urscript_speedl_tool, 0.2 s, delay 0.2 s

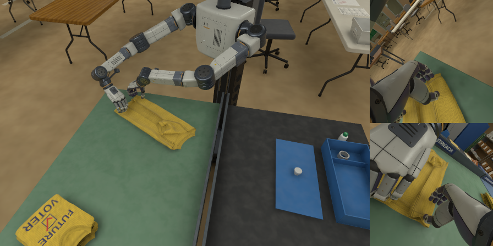R -371 926 1043, 2 100 -1, 79 -2 -62, 41, tips 15 19 124, 21 74 125, 4 75 125, -13 75 122, -28 77 109. L -286 926 1151, -1 100 1, 79 2 -62, 40, tips 15 -19 124, 21 -75 126, 4 -74 125, -13 -75 122, -27 -77 109. Camera 1769, 0 71 70, 100 0 0

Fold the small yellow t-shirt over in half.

speedl(in_tool([-0.001, -0.005, 0.049, 0.00, 0.00, 0.00]), a=5) # right
rq_move(146) # right
set_thumb([0.000, 0.000, 0.000]) # right
set_index([0.000, 0.000, 0.000]) # right
set_middle([0.000, 0.000, 0.000]) # right
set_ring([0.000, 0.000, 0.000]) # right
set_little([0.000, 0.000, 0.000]) # right
speedl(in_tool([0.001, -0.001, 0.052, 0.00, 0.00, 0.00]), a=5) # left
rq_move(147) # left
set_thumb([0.000, 0.000, 0.000]) # left
set_index([0.000, 0.000, 0.000]) # left
set_middle([0.000, 0.000, 0.000]) # left
set_ring([0.000, 0.000, 0.000]) # left
set_little([0.000, 0.000, 0.000]) # left
